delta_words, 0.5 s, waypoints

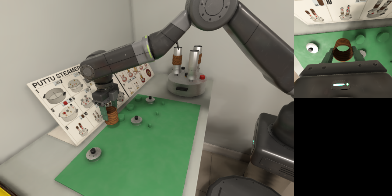R -175 367 511, 0 100 0, 40 0 92, 58. Base. Camera 468, -2 50 86, 100 4 0

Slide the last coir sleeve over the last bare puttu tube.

R right 66 up 80 away 49 tipleft 1 close 10 B500500500
